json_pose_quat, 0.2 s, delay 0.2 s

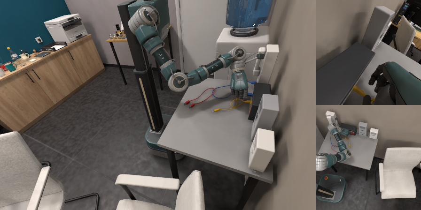R 575 -185 62, 25 0 -97, 5 -100 1, 12, tips 16 28 106, 17 67 108, 6 43 71, -10 41 62, -22 40 55. Base. Camera 473 -906 624, -38 67 -64, 92 36 -17
{"arm": {"position": [0.575, -0.185, 0.062], "rotation": [0.001, 0.992, 0.025, 0.124], "gripper": 0.012, "thumb": [0.016, 0.028, 0.106], "index": [0.017, 0.067, 0.108], "middle": [0.006, 0.043, 0.071], "ring": [-0.010, 0.041, 0.062], "little": [-0.022, 0.040, 0.055]}, "base": [0.000, 0.000, 0.000]}

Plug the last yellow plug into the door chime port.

{"arm": {"position": [0.556, -0.188, 0.082], "rotation": [-0.025, 0.960, 0.257, 0.112], "gripper": 0.013, "thumb": [0.016, 0.027, 0.106], "middle": [0.006, 0.043, 0.074], "ring": [-0.010, 0.042, 0.065], "little": [-0.022, 0.040, 0.057]}}
